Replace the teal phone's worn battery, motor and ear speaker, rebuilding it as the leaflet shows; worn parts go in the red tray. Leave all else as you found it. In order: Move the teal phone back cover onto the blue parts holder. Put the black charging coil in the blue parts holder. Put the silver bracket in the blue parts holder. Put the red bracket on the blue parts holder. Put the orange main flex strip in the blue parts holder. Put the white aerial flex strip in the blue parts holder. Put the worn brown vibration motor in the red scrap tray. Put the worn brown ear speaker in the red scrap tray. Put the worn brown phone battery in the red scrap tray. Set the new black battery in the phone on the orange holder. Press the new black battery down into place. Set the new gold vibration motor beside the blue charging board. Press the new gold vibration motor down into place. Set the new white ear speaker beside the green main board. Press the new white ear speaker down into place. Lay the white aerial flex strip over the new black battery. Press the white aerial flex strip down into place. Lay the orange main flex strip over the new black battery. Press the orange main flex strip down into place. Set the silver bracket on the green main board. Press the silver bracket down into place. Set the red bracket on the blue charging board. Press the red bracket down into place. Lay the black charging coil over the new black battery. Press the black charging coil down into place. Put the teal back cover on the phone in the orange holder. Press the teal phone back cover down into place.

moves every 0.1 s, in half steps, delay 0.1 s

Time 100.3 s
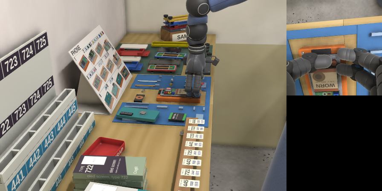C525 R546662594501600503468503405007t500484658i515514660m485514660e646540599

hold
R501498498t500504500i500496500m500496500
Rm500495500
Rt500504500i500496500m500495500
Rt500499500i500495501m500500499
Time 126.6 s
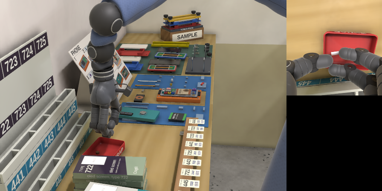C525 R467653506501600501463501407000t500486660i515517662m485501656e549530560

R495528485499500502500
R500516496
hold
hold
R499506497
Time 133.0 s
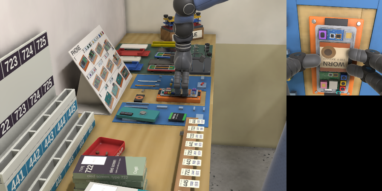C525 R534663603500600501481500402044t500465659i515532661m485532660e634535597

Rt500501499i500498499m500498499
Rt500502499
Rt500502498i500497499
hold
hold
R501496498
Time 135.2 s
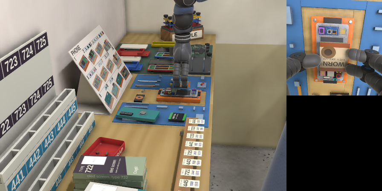C525 R531652598500600501481501402044t500465659i515532660m485532660e631528595

R440494414500504500500e434496493
R440496414500506500500e433498492
R439498411e431502491
R439496411497504501500e430502489
R439496411497506501500e427500484
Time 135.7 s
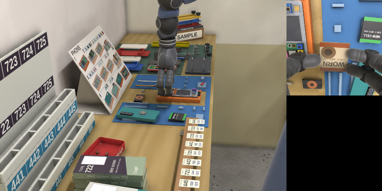C525 R515651575500600501477501403044t500465659i515532660m485532660e612526591

R441498412e426502481
R441498412500504500500e424504480
R439496411500504500500e423504478
R440496414499504502500e424504474
R439498411499504502500e425506472
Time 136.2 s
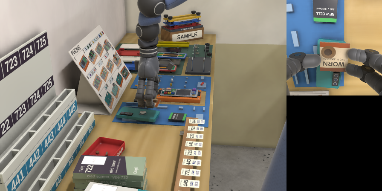C525 R498651551500600501472501404044t500465659i515532660m485532660e590525584

R439498411499506502500t500507497i500494498m500494498e422508469
R439498411e423508465
R439496411498504499500e423506461
R442496410498504499500e424510459
R441498412499506502500e426512458
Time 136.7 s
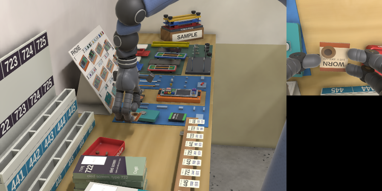C525 R481651527500600500468500405044t500465659i515532660m485532660e567526573

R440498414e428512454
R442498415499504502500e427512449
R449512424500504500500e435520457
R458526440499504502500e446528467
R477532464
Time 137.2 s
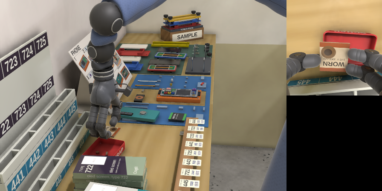C525 R465653506500600500463500407044t500465659i515532660m485532660e548530560

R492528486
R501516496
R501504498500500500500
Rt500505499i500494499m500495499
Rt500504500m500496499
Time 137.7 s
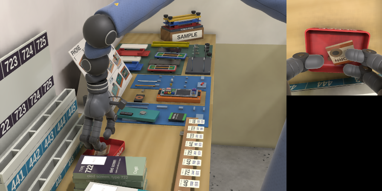C525 R463658503500600500463500407032t500472656i515526658m485527658e546533559

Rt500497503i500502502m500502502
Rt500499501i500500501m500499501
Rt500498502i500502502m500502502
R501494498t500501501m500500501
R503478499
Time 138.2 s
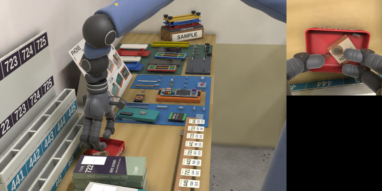C525 R463658503500600500463500407030t500472658i515525660m485525660e546533560

R511466506
R531464524500498500500
R552472545500496500500t500494500i500506500m500506500
R568484559500496500500t500489503i500511503m500511503e569484549
R574496566500496500500i500510502e573490550
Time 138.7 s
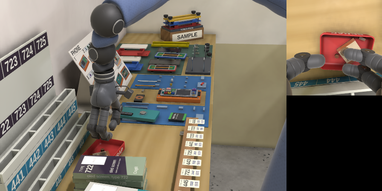C525 R472651510499600500465500406036t500470659i515528660m485528660e559527568

R574498566501494498500m500506502e577496552
R576498566501494498500e579502551
R576498566501496498500e583500548
R576498566501496498500e586498545
R576498566501494498500e587498541
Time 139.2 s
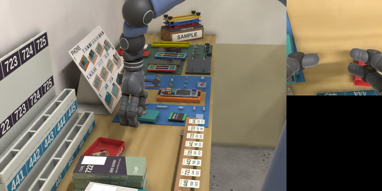C525 R493651529499600500469499405052t500462662i515536662m485536663e582526581

R577498567501494498500e590502540
R577496567501496498500e593504537
R575498568500496500500e593504530
R576500566501494498500
R570506560
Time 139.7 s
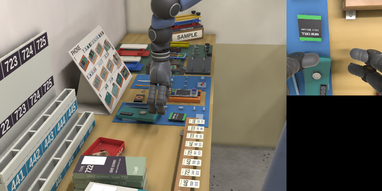C525 R514652548499600499474499403052t500462662i515536662m485536663e609526591

R552532545503498499500
R529550526502498501500
R512546509
R503530499e492516504
R499512497e494504500
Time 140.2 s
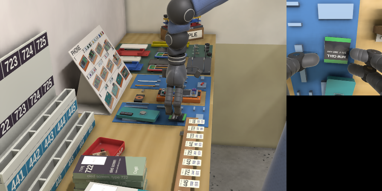C525 R524662557499600500476499403052t500462662i515536662m485536663e616533595

Re499504502
R501496498500500500500
hold
R501500496
R502504490501502498500
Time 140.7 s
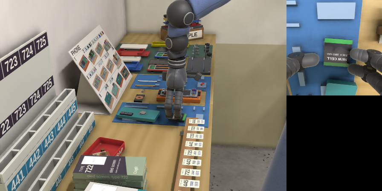C525 R524663557499600500476500403052t500462662i515536662m485536663e616533595

R503510486501504498500
R503512491501504498500
R502510494
R501506496
hold
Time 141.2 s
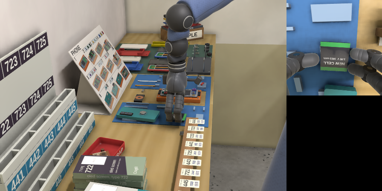C525 R525666555500600500474500404052t500462662i515536662m485536663e613535595

hold
R499498497t500506497i500495498m500494497
Rm500490497
Ri500495498m500496498
Rt500499500i500501500m500501500
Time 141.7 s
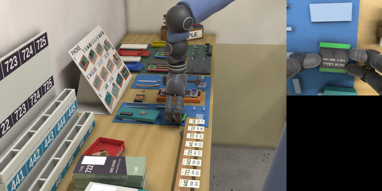C525 R525666555500600500474500403046t500464660i515534661m485533661e613535595

Rt500502500i500499500m500501500
hold
Rt500503499m500499499
Ri500498499m500498499
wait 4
R501492496
R501488496
R499486497t500502498i500498499m500498499
R499488497t500505498i500495498m500495498
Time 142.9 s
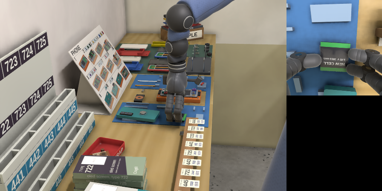C525 R525665555500600500474500403043t500467659i515533660m485533661e614534595

R501488498i500495499
R501488498t500503500i500497500m500497500
Rt500500501i500500501m500500501
Rt500498501i500500501
Rt500499500m500499500
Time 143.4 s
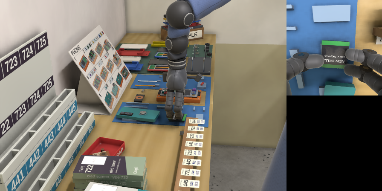C525 R525663555500600500474500403037t500469658i515529660m485529660e614533595

Rt500502499i500497499m500497499
R501502496t500501500i500499500m500499500
R500506496499502502500t500498500i500503500m500503500
R500506496t500494501i500507501m500507501
Rt500493501i500507501m500507501
hold
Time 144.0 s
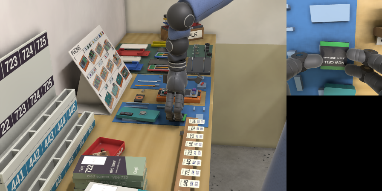C525 R525664555500600499473499404044t500466659i515533660m485533660e615535595

hold
hold
R501502498
R501506498
R501506498
R499502497
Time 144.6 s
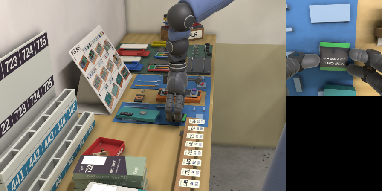C525 R525665555500600500473499404048t500464659i515534661m485535660e615536596

R499500497
Rt500504500i500496500m500496500
Rt500505500m500495500
R501496498
Rt500500499i500498499m500498499
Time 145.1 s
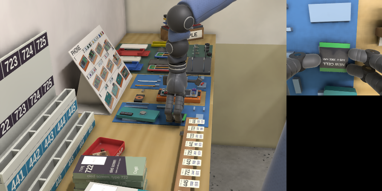C525 R525666555500600500473499404045t500465659i515533661m485533661e614536596

Rt500502499i500497498m500498498
hold
Rt500503498
Rm500498500
Ri500497500
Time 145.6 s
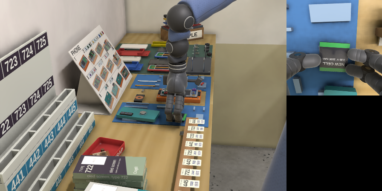C525 R525666555500600500473499404044t500465659i515532660m485532660e614536596

Rt500504498
Rt500505498i500496499m500497499
hold
hold
Rt500506498i500495499m500495499
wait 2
R501496498t500507497i500494498m500495498
hold
R499494497
